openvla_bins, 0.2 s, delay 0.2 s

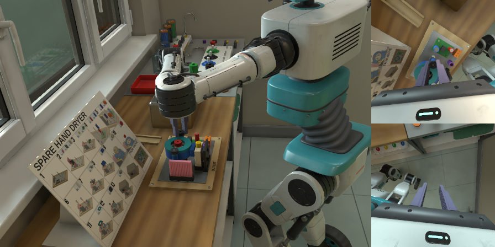R 443 -344 1646, 7 86 50, 49 -46 74, 40. L -17 26 1272, 8 87 49, 89 -29 36, 22. Base. Camera 764, -8 -86 -50

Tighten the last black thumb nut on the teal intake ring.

128 128 128 128 128 128 80 128 129 128 133 197 167 28 128 128 128
